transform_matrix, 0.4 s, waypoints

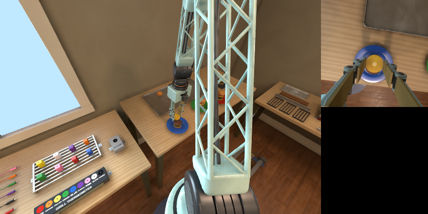R 488 -281 98, 0 0 -100, 0 -100 0, 53. Camera 47 163 765, 59 -41 -69, -57 -82 0
matrix: 1.000 -0.003 0.000 0.488 -0.003 -1.000 0.003 -0.281 0.000 -0.003 -1.000 0.098; gripper: 0.053

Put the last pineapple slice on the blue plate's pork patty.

matrix: 1.000 -0.003 0.002 0.462 -0.003 -1.000 -0.005 -0.280 0.002 0.005 -1.000 0.074; gripper: 0.067
